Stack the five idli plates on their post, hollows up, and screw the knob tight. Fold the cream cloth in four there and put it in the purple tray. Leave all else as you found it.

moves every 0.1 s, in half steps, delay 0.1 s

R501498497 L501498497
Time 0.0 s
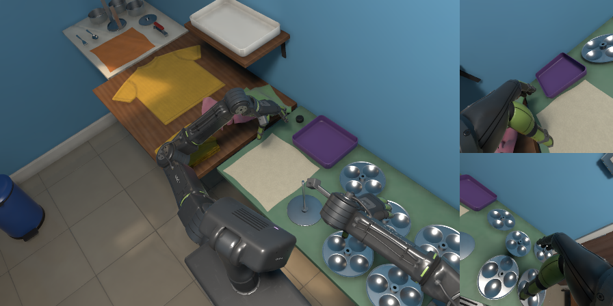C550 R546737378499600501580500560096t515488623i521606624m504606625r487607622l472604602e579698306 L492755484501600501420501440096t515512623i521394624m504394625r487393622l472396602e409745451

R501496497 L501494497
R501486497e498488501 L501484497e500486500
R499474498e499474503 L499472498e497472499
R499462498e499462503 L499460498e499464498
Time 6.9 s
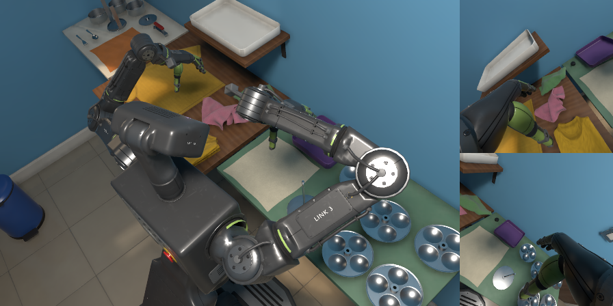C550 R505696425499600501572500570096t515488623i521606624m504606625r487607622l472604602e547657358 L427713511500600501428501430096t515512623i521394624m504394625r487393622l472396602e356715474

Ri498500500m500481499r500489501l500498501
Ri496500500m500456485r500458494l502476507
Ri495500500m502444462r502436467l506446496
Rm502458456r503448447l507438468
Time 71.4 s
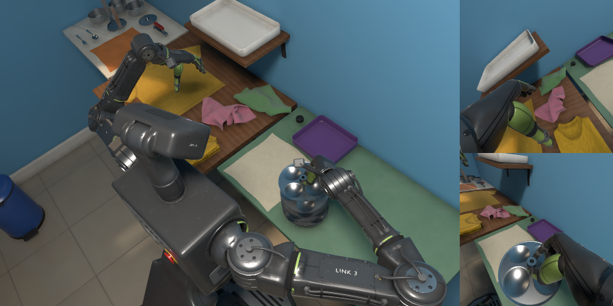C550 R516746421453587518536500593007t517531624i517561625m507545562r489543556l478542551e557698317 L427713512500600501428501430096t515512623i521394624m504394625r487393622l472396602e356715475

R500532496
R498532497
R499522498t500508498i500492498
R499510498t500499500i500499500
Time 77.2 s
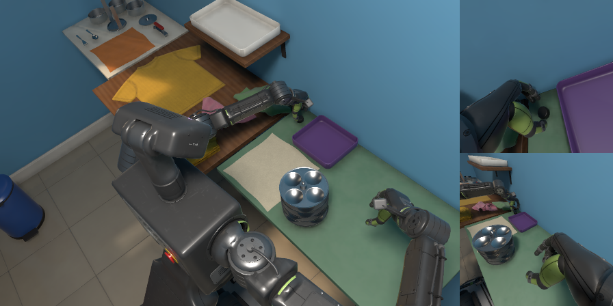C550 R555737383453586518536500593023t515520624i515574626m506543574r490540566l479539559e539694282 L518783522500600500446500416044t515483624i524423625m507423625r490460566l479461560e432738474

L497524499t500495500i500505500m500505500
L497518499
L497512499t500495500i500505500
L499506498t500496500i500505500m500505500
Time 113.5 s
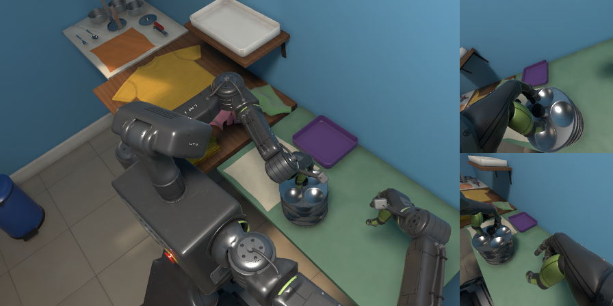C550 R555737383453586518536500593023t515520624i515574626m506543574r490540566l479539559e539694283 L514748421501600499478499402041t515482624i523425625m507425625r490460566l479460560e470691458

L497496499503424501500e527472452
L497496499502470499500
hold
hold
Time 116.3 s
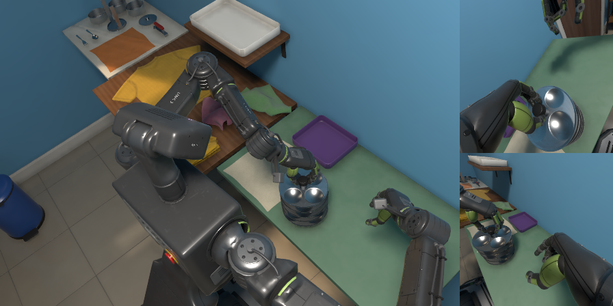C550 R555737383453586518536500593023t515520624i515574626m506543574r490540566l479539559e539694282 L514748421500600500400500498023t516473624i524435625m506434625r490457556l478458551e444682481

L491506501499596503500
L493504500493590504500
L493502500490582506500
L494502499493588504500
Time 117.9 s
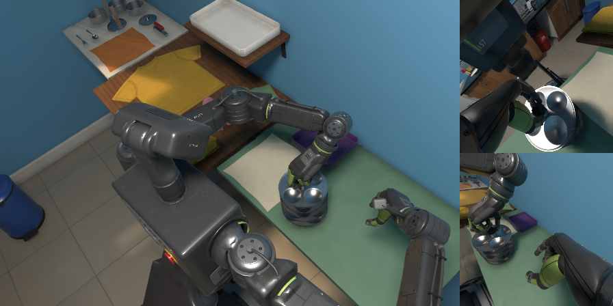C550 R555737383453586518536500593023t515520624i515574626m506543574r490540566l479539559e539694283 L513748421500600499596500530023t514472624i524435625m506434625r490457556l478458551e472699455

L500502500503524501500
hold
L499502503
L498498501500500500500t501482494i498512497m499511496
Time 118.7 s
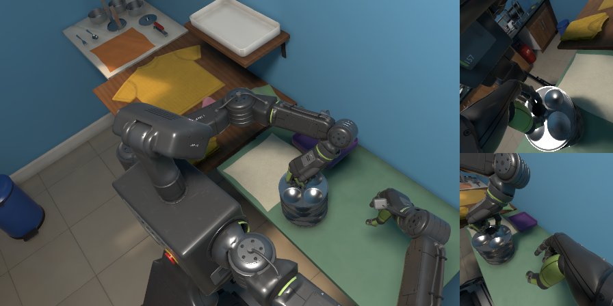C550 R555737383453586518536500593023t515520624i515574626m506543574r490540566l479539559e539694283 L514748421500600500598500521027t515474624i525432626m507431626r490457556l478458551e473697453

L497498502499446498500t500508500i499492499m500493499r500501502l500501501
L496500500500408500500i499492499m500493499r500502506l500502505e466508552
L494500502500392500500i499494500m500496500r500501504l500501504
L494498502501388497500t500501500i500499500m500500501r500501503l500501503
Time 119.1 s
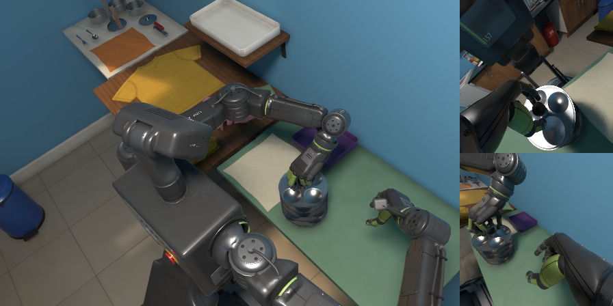C550 R555737383453586518536500593023t515520624i515574626m506543574r490540566l479539559e539694282 L514748421500600501570500572042t515481624i524424625m507424625r490459560l478460555e466698464

L494496499501386497500r500502504l501502503e424506578
L493498497499386498500
L494498499499388498500l501501503e423486562
L496498498499392498500r500500502
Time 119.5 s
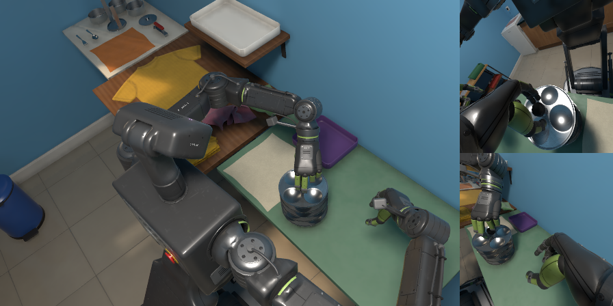C550 R555737383453586518536500593023t515520624i515574626m506543574r490540566l479539559e539695282 L513748422500600501492499600041t515481624i524425625m507425626r490461564l479462558e449698479

L496498498499404498500e446456534
L496498498499418498500r500499501l500499501
L496498500499426498500r500499501e475436509
L496500500499430498500
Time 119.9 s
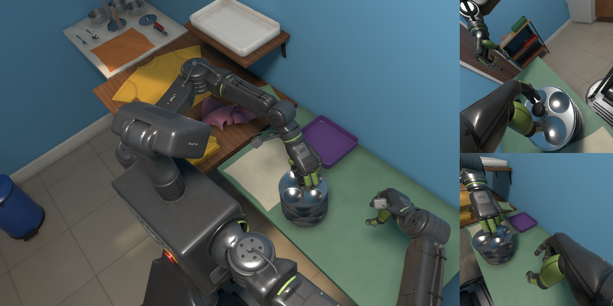C550 R555737383453586518536500593023t515520624i515574626m506543574r490540566l479539559e539694282 L513748422499600501433499575041t515481624i524425625m507425626r490460566l479461559e440686485

L496496498501434497500e491470501
L496498498500436500500e499520503
L497498499500430500500e508556502
L498498501502418499500
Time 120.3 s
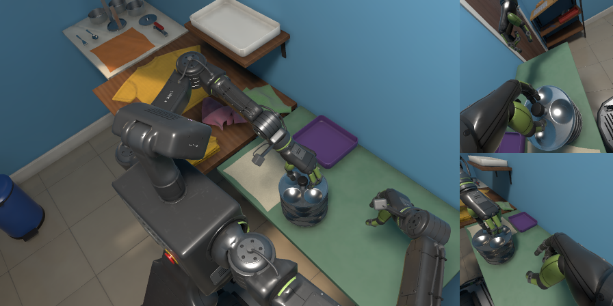C550 R555737383453586518536500593023t515520624i515574626m506543574r490540566l479539559e539694282 L513748421499600500406499533041t515481624i524425625m507425626r490460566l479461559e439688485

L500496500501408497500
L499496498502400499500
L499496498502392499500
L500498500503388498500
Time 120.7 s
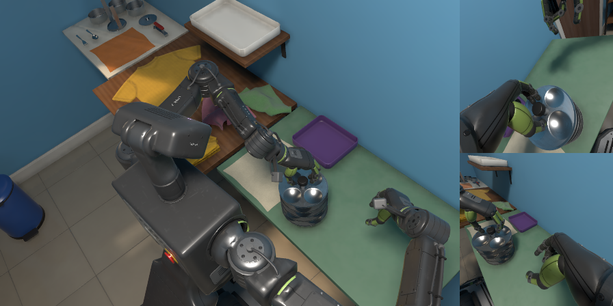C550 R555737383453586518536500593023t515520624i515574626m506543574r490540566l479539559e539694282 L513748421500600499408500461041t515481624i524425625m507425626r490460566l479461559e451691478

L500498500503388501500e588492419
L497498499503386501500e581472414
L498496501503386501500e568482417
L498496501503388501500e552496429
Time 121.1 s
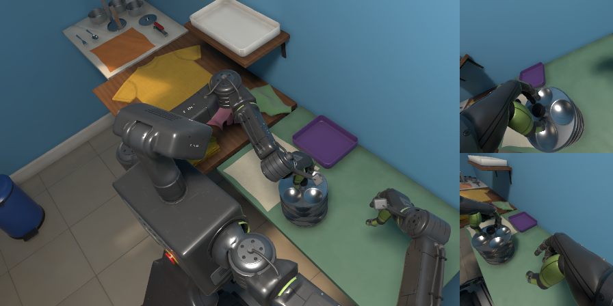C550 R555737383453586518536500593023t515520624i515574626m506543574r490540566l479539559e539694282 L514748421501600499469500405041t515481624i524425625m507425626r490460566l479461559e467689462

L496498500501390502500e545490432
L496500500501426502500e526482455
L497496499501470502500
hold
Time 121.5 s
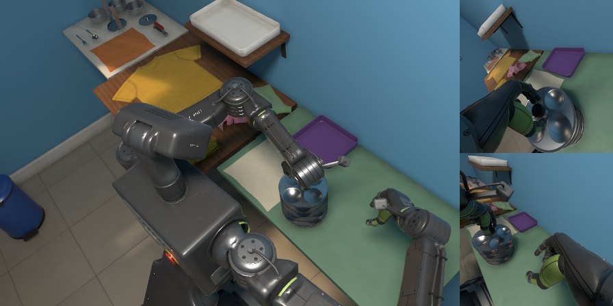C550 R555737383453586518536500593023t515520624i515574626m506543574r490540566l479539559e539694283 L514748421500600500523500403041t515481624i524425625m507425626r490460566l479461559e473687453

hold
hold
hold
Lt500491500i500508500m500511499
Lt500489500i500511500m500513499
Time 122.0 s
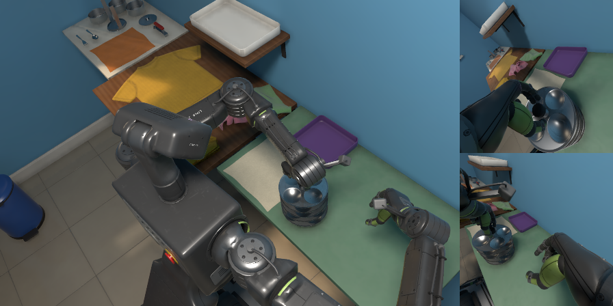C550 R555737383453586518536500593023t515520624i515574626m506543574r490540566l479539559e539694282 L513748421500600500523500403041t515481624i524425625m507425626r490460566l479461559e473687453

L494498499t500496500i500504500m500506499
Lt500502500i500504500
Lt500498499i499500500m499503499
L497502499t501488497i499506499m499508498r500500498l500500499
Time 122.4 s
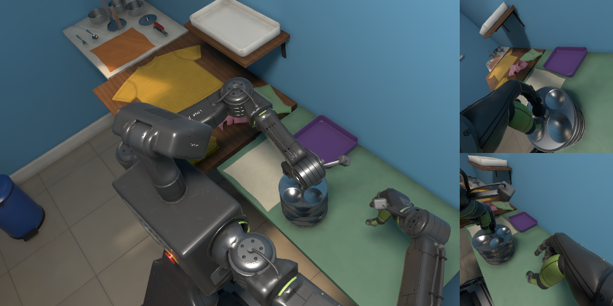C550 R555737383453586518536500593023t515520624i515574626m506543574r490540566l479539559e539694282 L513748421500600500523500403028t515476624i524433625m507432625r490460566l479461559e473687453

Lt502480495i498509498m499511497r500500497l501500497
L497504499t502477494i499511497m500512496
Lt502476493i499511497m500513495r500500497l501499497
Lr500500497l501500497
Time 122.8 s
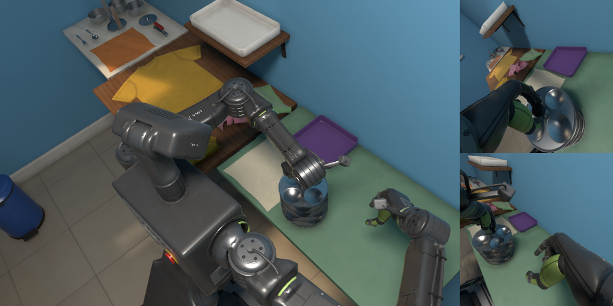C550 R555737383453586518536500593023t515520624i515574626m506543574r490540566l479539559e539694282 L513748421500600500523500403024t516473624i524434625m506434625r490460563l479461557e473687453

L497502499500516500500
L497502499500552500500r500500497l500500498
L496504500498582501500
L496504500498594501500
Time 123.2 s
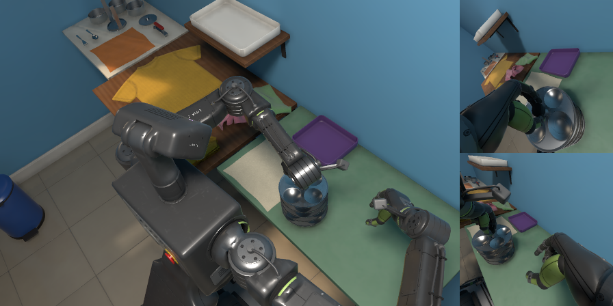C550 R555737383453586518536500593023t515520624i515574626m506543574r490540566l479539559e539694283 L513748421500600500498500400023t516473624i524435625m507434625r490460560l479461554e470685457

L496502500498596501500r500499498l500499498
L494502499498596501500
L494504499498596501500
L494504499498598501500t501477492r499499498l500499499
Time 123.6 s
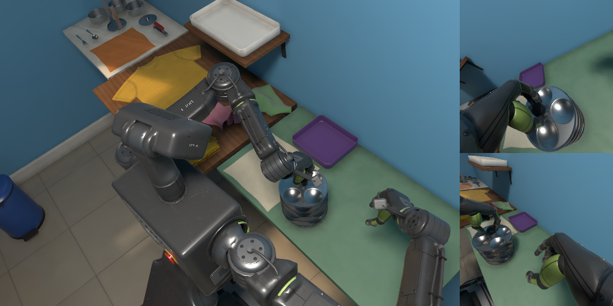C550 R555737383453586518536500593023t515520624i515574626m506543574r490540566l479539559e539694283 L513748421499600500433500426023t516473624i524435625m507434625r491459558l479460552e460681469

L493502500498598501500
L493502500498596501500
L493504500498596501500r500498499l500499500
L492504498498598501500
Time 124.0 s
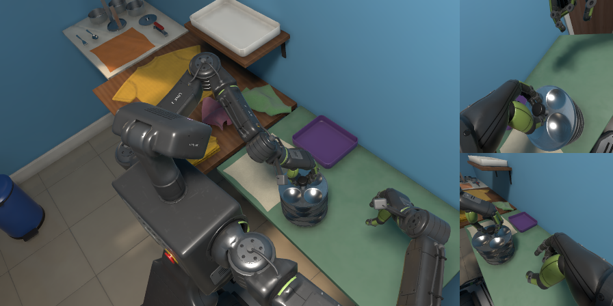C550 R555737383453586518536500593023t515520624i515574626m506543574r490540566l479539559e539694282 L513748421499600501401499488023t516473624i524434625m507434625r490458556l478459551e445681481

L492504498498598501500
L492504498492590503500
L493502497487582506500
L494502499492588505500
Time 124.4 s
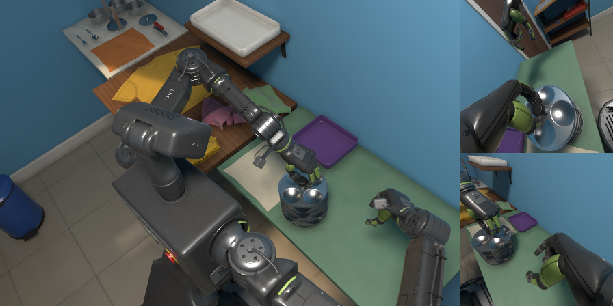C550 R555737383453586518536500593023t515520624i515574626m506543574r490540566l479539559e539694282 L513748421498600499416499553023t516473624i524434625m507434625r490457556l478458551e439682484

L496504500501606497500
L497504502502614492500t498477493
L497504502500608496500i498513496m499510496
L498504501499602498500
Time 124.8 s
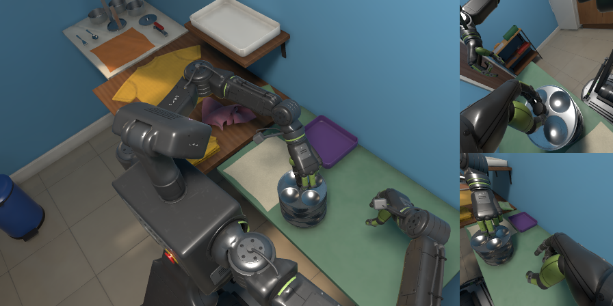C550 R555737383453586518536500593023t515520624i515574626m506543574r490540566l479539559e539694282 L513748421500600500474500597023t519473624i524433625m506437624r490457556l478458551e447696481

L497498499500500500500
Lt494477492m501507498
hold
Lt500478492m500510496
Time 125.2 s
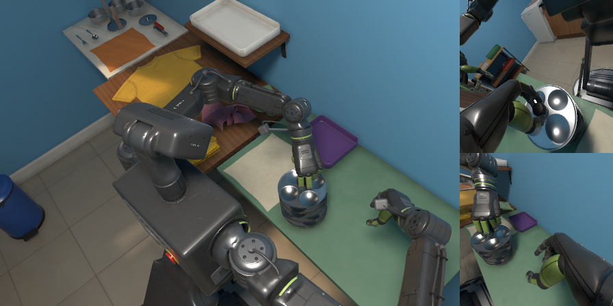C550 R555737383453586518536500593023t515520624i515574626m506543574r490540566l479539559e539694282 L513748421500600500483500599023t514472624i524434625m506436625r490457556l478458551e447697481

hold
hold
L498502501t502469487i497517494m500514494
L498506501t503467486i497518494m500515494
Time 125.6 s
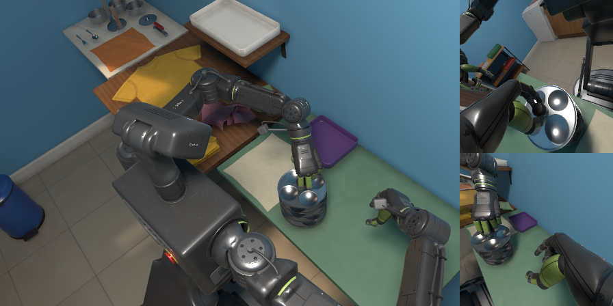C550 R555737383453586518536500593023t515520624i515574626m506543574r490540566l479539559e539694282 L513749421500600500483500599022t514472624i524434625m505436624r490457556l478458551e447698481

L498508501500514500500t503467486
L498510501500534500500t503467486
L498510501500548500500
L498510501501552502500
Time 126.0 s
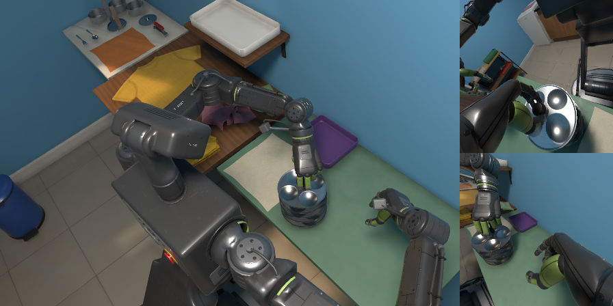C550 R555737383453586518536500593023t515520624i515574626m506543574r490540566l479539559e539694283 L513749421500600500499500600021t517472624i524433625m505437624r490457556l478458551e451700478

L497510502501552502500
L497510502503552501500t496467486i497520493m501513495
L495510503502554499500
L495510503500554500500t493468486m501512495
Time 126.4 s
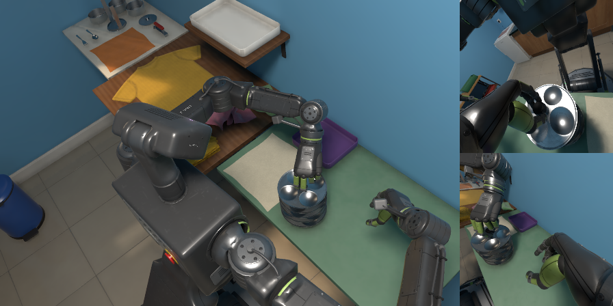C550 R555737383453586518536500593023t515520624i515574626m506543574r490540566l479539559e539694282 L514749421500600500536500593021t521471623i524433625m505438624r490457556l478458551e459701471

L496510505501544502500
L497508502503530501500
L497508502503522501500t491467486m500511496
L498510504500520500500
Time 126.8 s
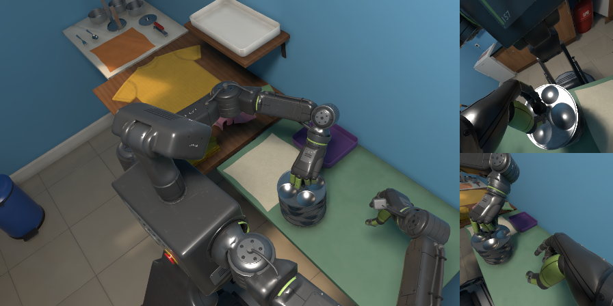C550 R555737383453586518536500593023t515520624i515574626m506543574r490540566l479539559e539694283 L513749421500600500560500580021t521471623i524433625m506438624r490457556l478458551e464701466

L498510504500520500500t490467486
L498508504502518499500
L498508504502518499500t489467486
L498510504502520499500
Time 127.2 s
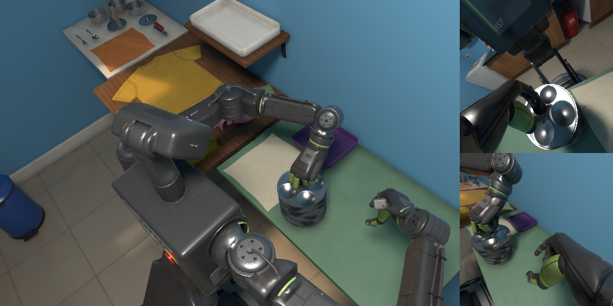C550 R555737383453586518536500593023t515520624i515574626m506543574r490540566l479539559e539694283 L513749421500600500570500572021t520472624i524432625m506438624r490457556l478458551e466701463

L498510501502520499500
L498508501502520499500
L497508502503520501500t493468486
L497508507503518501500t507475490i497524492m499510497
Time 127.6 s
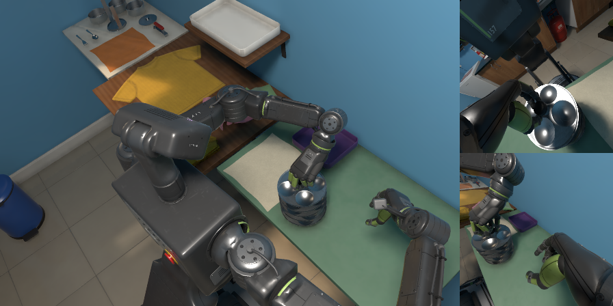C550 R555737383453586518536500593023t515520624i515574626m506543574r490540566l479539559e539694283 L513750420500600500579500561001t502457618i523437624m506445622r490457556l478458551e468701460

L498504504500512500500t514484494i499512496m499512495
Lm499515494
Lt511486494i499503500m499517492
Lt509492497i500501501m498515494l500500499
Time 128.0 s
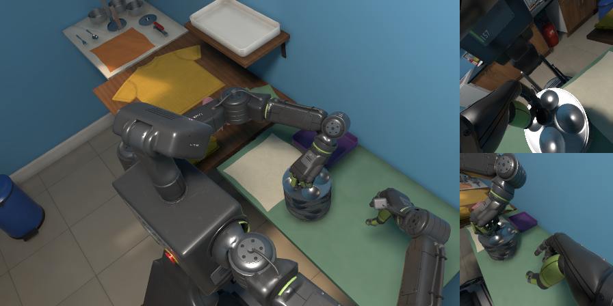C550 R555737383453586518536500593023t515520624i515574626m506543574r490540566l479539559e539694282 L513751421500600500583500556000t509448617i522453619m508442625r490457556l478458551e469701459

Lt507498501i500498503m496511496r500499499
Rt500498500i500502500m500500501 Lt506501502r500500499
Rt500491501i501510501m499502513 Lt506499501
Rt500480501i503521501m499512534 Lt506498500i500500501m499511495
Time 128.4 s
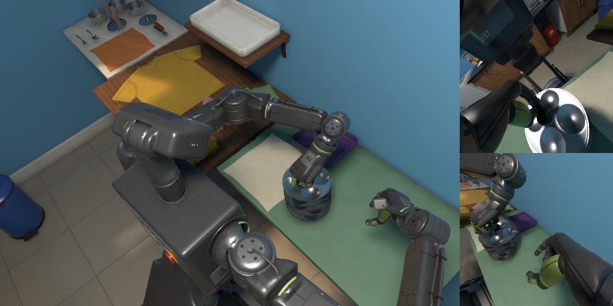C550 R555737383453586518536500593025t515519624i515575626m506543575r490540566l479539559e539694282 L513751421500600500583500556000t510450619i522452622m506443626r490456555l478458550e469701459

Rt500473499i506523500m498542547 Lr500500501
Rt500476497i505518498m500555536 Ll500500501
Ri506512497m501548517 Lt506497500m499512495
Rt500494499m502527502 Lt506497499m499511495
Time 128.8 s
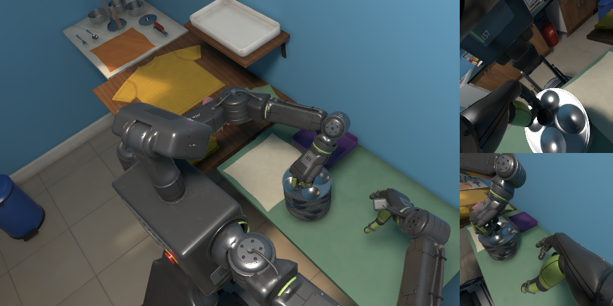C550 R555737383453586518536500593088t515491624i521601626m505588625r490540566l479539559e539694283 L513751421500600500583500556000t510450619i522453623m506443626r490457556l478458550e469701459

Rt500498500m501512500 Ll501500500
Li500501500
Rm500502500 Lt506502501i501498501m499508497r499499498l500500499
R493498504501496497500t500512502i500484502m500488500 L497496502t506510503i502494502m500504498
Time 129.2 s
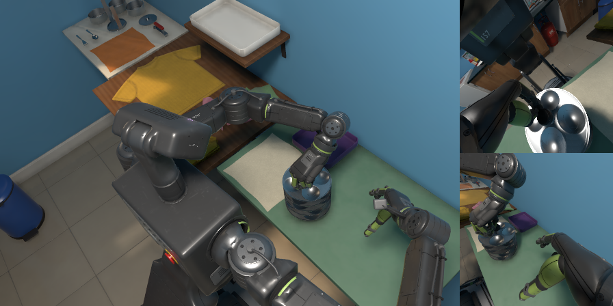C550 R555737383453586518536500593096t515488623i524606624m506606625r490540566l479539559e539694283 L513751421500600501583500556000t510450619i522453623m506444627r490457556l478458551e469701459

R489498512501490494500 L493490500t506501500i501498500m500509496r500501501l501501501e503484501
R481498519503482493500t500513501i500486501m500488500 L493478500t507489495i499505498m499514493r500502503l501501502e501472502
R475496525504474491500t500510500i500491500m500488500 L494464502t507477488i497512494m498518489r500501502e503466501
R481496519502482492500t500509500i500491500m500488500e513496518 L496470500t507476487i497512494m499518489e502478496
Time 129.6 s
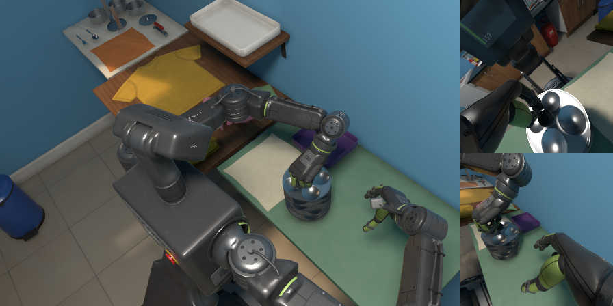C550 R553737386455588515526497597075t515501625i524589626m506593625r490540566l479539559e542695286 L513747421500600501583500556000t512452619i523451623m505447626r490458557l478459552e468695460

Rt500510500i500491500m500488500 Lt502511505i501495503m501501500r500500501l501500501
Rt500509500i500491500m500489500 Lt502507505i501497503m499503500r500502509l501502508
Rt500509500i500496500m500495500 Lt502507504i501498502m499502500
Rt500498499i500498499 L496498498i501500500m500502499
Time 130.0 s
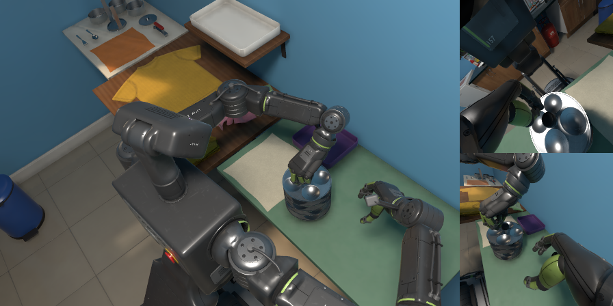C550 R551737388456589512521496598050t515513625i524578626m506578625r490540566l479539559e542694287 L513745421500600500583500556000t514456623i524448626m506447627r490459562l479460556e468695460

Rt501510499i499492499m500494499r500501499l500500499 Lt501499499i500503499m500504498r500500501l500500501
Rt500503500i500498500m500498500r500501500l501500500 Lt501497499i499503499m500504498r500500497l500500498
Rt501513498i499494499m500494498r500500499l500500499 Lr500500498
R493498504501496497500t499499500i500503500m500502500r500500501l500500501 L496488500t501501500i500498500m500499499
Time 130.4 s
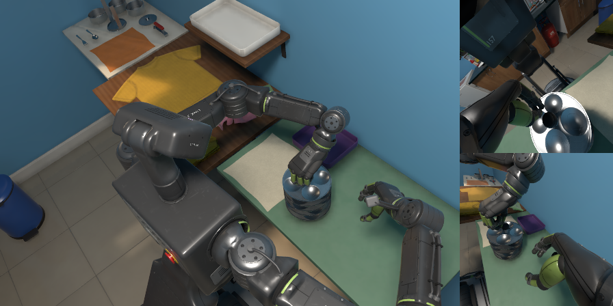C550 R551737388456589512521497598040t515519624i524573625m506574625r490540566l479539559e542694287 L513745420500600500583500556000t515458623i524450625m506449626r490459564l479461558e468695460

R486498511501488494500 L497476502t501511501i502488501m500488500r500500501l500500501
R478498518502480492500 L491472520500490500500t500520501i500479501m500479500r500500502
R474498526504474491500 L485478547500476500500t500521501i500482500l500500502
R470496531504468488500t500499500 L484488564500462500500i499486499m500487500
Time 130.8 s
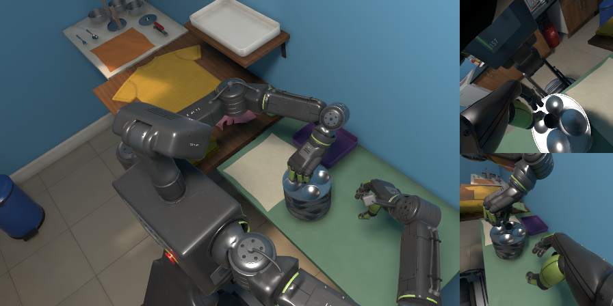C550 R549737390459591509510495599042t515518624i523576625m506576625r490540566l479539560e545694291 L512741423500600500580500560021t515471625i525435626m506434625r490460565l478461559e465693465

R469496534505466485500 L489496569500452500500r500500501e449498551
R468498532506468487500 L489502566500448500500e451502550
R467498530506468487500 L491502565500448500500e449502546
R469498529506466487500 L491502565502448499500
